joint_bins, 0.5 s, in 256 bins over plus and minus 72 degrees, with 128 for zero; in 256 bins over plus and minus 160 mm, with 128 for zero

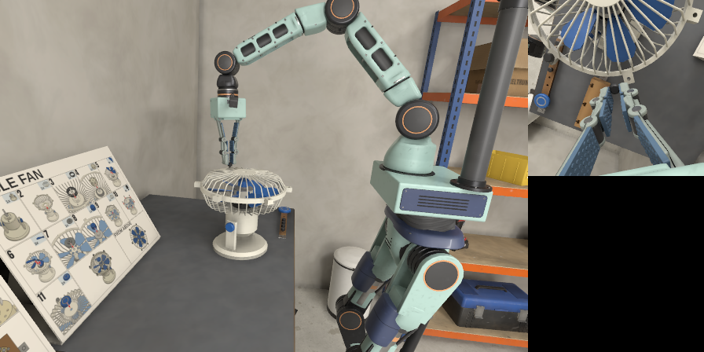R joints 17 37 16 87 -5 63 -129, 557 -34 235, -8 8 -99, 79 62 -1, 13. Torso joints 427. Base. Camera 369 941 449, 7 -96 -26, -99 -10 7

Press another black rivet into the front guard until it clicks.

125 130 128 123 128 131 131 0 128 128 128 128
